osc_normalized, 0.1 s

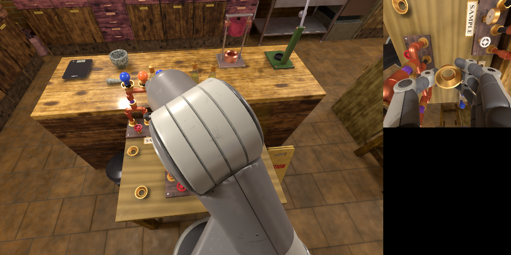R 323 485 261, 7 -5 -100, 84 54 3, 37, tips 0 -29 175, 30 25 177, 0 31 178, -30 25 177. Base. Head 32 55. Camera 1 195 922, 48 30 -82, 53 -85 0

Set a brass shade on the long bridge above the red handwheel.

[-0.013, -0.012, 0.146, 0.008, -0.007, 0.013, 0.72, 0.000, -0.013, 0.008, 0.000, 0.000, 0.000, 0.000, 0.011, 0.008, 0.000, 0.008, 0.007, 0.000, 0.000, 0.000, 0.000, 0.000]
